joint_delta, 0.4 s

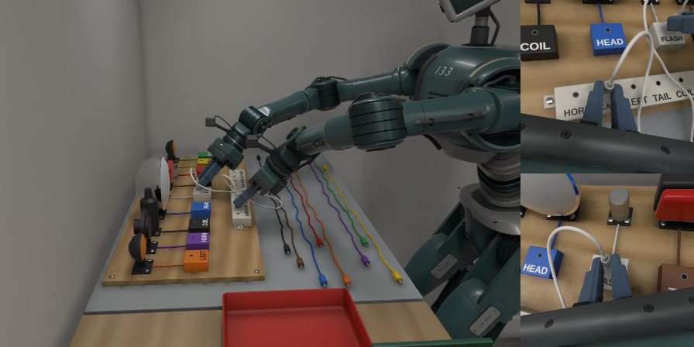R joints 76 23 -87 72 -126 45 36, 679 -60 57, 64 29 -71, 42 -91 1, 11. L joints 91 30 -110 102 -141 53 81, 571 67 53, 67 -19 -72, -26 -97 1, 11. Torso joints 351. Base. Camera 514 1242 494, 1 -95 -30, -100 -1 0

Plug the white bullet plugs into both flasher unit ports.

R500503501505494498504510 L502504502508495505503510
